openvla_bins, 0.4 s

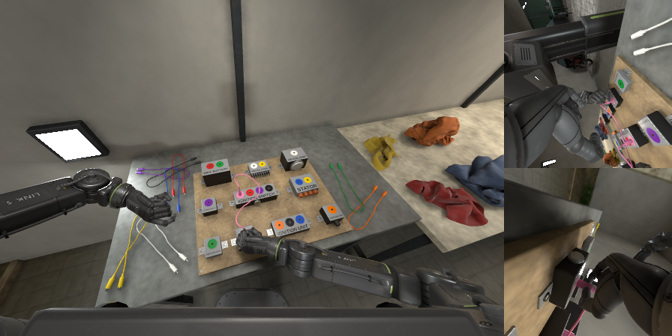R -26 213 571, -40 -38 83, -91 29 -30, 0, tips 14 30 90, 15 48 92, 5 38 52, -9 36 47, -18 35 42. L -231 115 501, 74 -2 68, -52 -65 55, 32, tips 13 -9 91, 13 -70 92, 5 -37 62, -8 -33 56, -18 -33 50. Base. Head 0 50. Camera 619, 0 -64 -77

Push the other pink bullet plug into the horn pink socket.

127 125 125 128 128 128 0 127 121 132 126 133 133 128 128 129 128 128 128 128 128 128 128 128 128 128 128 128 100 128 128 128 128 128 128 128 128 128 128 128 128 128 128 128 128 128 128 128 128
